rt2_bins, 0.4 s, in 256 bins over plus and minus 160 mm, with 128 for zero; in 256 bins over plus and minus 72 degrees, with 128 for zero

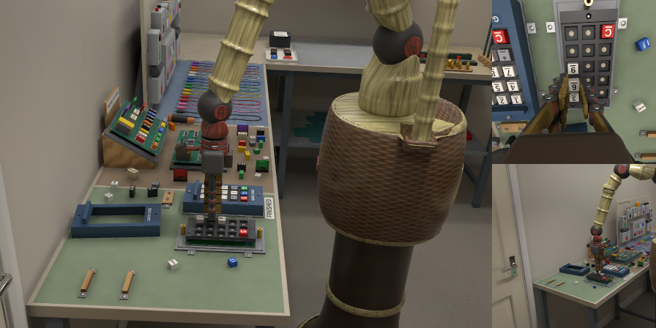R 471 272 74, 0 0 -100, -11 99 0, 17. Base. Camera 284 1449 797, 8 -89 -44, -99 -11 5

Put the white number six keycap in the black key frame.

0 129 128 125 128 128 128 240 128 128 128
